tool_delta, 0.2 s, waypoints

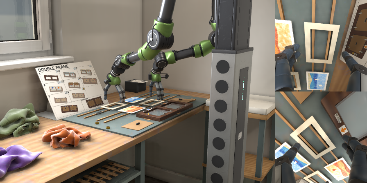R 110 442 1973, 2 100 -1, 40 -1 -92, 112, tips 0 -65 145, 12 64 146, -12 64 146. L -139 449 1910, 0 100 0, -81 0 59, 112, tips 0 65 145, 12 -64 147, -12 -64 146. Base. Camera 508, 0 21 98, 100 0 0

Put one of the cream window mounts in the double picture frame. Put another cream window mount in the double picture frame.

R491480504502499452501t500500500m500500500 L500500500t500500500i500499500m500500500 B500500500
